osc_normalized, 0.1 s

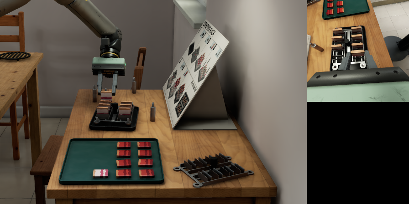R 536 232 80, -6 -70 -71, -100 9 0, 37. Base. Camera 600 -1338 564, 6 95 -31, 100 -5 2

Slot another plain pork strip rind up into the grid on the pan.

[0.000, 0.000, -0.019, 0.000, 0.001, -0.006, 0.36, 0.000, 0.000, 0.000]
